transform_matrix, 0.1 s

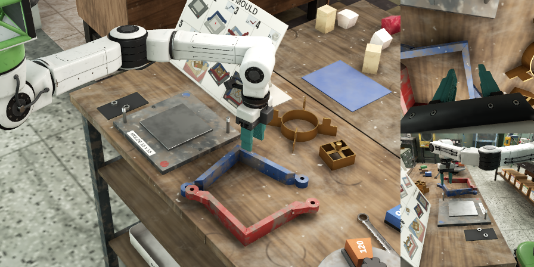R 881 -188 86, 0 0 -100, 95 31 0, 45. Base. Camera 30 -1167 1164, 44 63 -63, 81 -58 -1
matrix: -0.306 0.952 -0.004 0.881 0.952 0.306 0.003 -0.188 0.004 -0.003 -1.000 0.086; gripper: 0.045
base: 0.000 0.000 0.000

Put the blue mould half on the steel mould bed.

matrix: -0.264 0.965 0.003 0.883 0.965 0.264 -0.002 -0.193 -0.003 0.002 -1.000 0.071
